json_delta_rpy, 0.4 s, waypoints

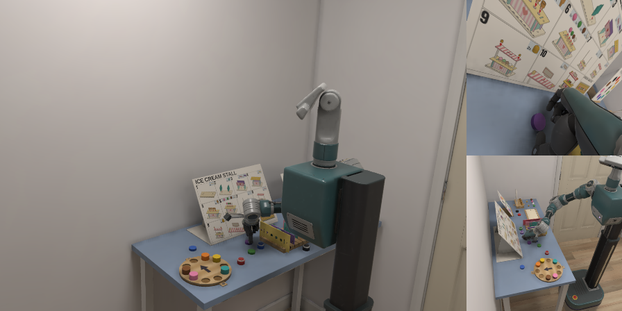R 531 -153 17, -8 -14 -99, 84 -54 1, 27, tips 16 18 107, 16 75 107, 6 44 74, -10 40 66, -22 39 59. Base. Camera -730 1030 910, 73 -62 -28, -64 -77 4

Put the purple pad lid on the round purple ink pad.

{"arm": {"position": {"x": 0.8, "y": -1.6, "z": -22.9}, "grip": 0.25, "thumb": {"thumb_x": 0.0, "thumb_y": 3.0, "thumb_z": 0.0}, "index": {"index_x": 0.0, "index_y": -2.0, "index_z": 1.0}, "middle": {"middle_x": 0.0, "middle_y": 0.0, "middle_z": 0.1}, "ring": {"ring_x": -0.6, "ring_y": -0.2, "ring_z": -0.2}, "little": {"little_x": 0.6, "little_y": 0.8, "little_z": -0.8}}}
